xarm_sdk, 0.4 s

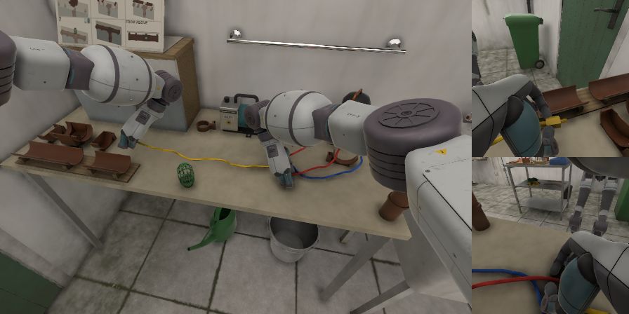R 781 -30 2, 21 -48 -85, -98 -16 -15, 7, tips 24 39 133, 26 78 135, 9 54 93. L 721 559 79, 6 52 -85, 100 1 7, 5, tips 22 -39 133, 28 -72 133, 9 -56 79. Base. Head 16 43. Camera 223 22 594, 70 19 -69, 27 -96 0
right.set_servo_cartesian([780.6, -30.4, 2.4, -169.9, -30.1, -85.9])
right.set_gripper_position(51)
right.move_thumb(24.4, 38.5, 133.3)
right.move_index(26.3, 77.9, 135.1)
right.move_middle(8.9, 54.2, 93.1)
left.set_servo_cartesian([720.6, 558.6, 78.7, 175.3, -31.0, 92.8])
left.set_gripper_position(33)
left.move_thumb(22.2, -39.1, 133.2)
left.move_index(27.8, -72.2, 133.4)
left.move_middle(8.7, -55.9, 78.6)
base.move(0.0, 0.0, 0.0)
head.move(15.5, 43.3)

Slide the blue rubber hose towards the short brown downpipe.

right.set_servo_cartesian([780.4, -30.7, 1.6, -170.0, -30.1, -86.0])
right.set_gripper_position(0)
right.move_thumb(24.4, 44.2, 133.4)
right.move_index(27.4, 71.6, 135.5)
right.move_middle(8.9, 54.3, 92.4)
left.set_servo_cartesian([720.7, 558.7, 78.7, 175.3, -30.9, 92.7])
left.set_gripper_position(0)
left.move_thumb(27.7, -65.3, 118.6)
left.move_index(31.4, -51.0, 121.3)
left.move_middle(8.7, -55.2, 78.6)
base.move(-0.1, 0.1, 0.0)
